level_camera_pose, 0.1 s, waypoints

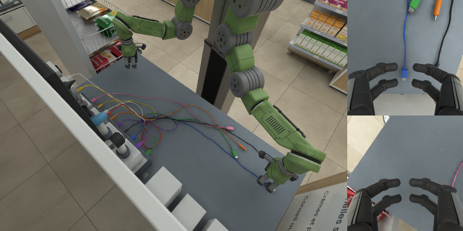R -228 750 792, 0 100 0, 3 0 -100, 15, tips 19 -16 130, 18 16 130, -18 16 131, -18 -16 131. L 378 763 175, 0 100 1, 68 -1 73, 27, tips 18 22 130, 18 -22 130, -18 -22 130, -18 22 130. Base. Camera 821, 0 85 52, 100 -1 0
R443687448500600500503500400015t500500500i500500500m500500500r500500500 L595691294500600501568499573027t500500500i500500500m500500500r500500500 B500500500

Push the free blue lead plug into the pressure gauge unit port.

Rr500499500 L595694293500600500568500573027
